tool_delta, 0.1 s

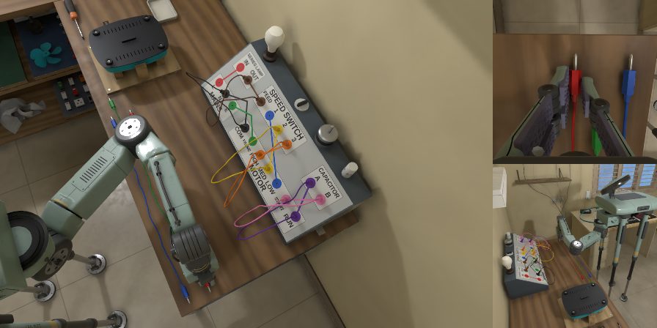R -19 984 76, 11 97 -21, -89 0 -46, 13. Base. Camera 1008, 9 91 40, 100 -10 0

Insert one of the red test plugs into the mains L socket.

R499497462500500501490
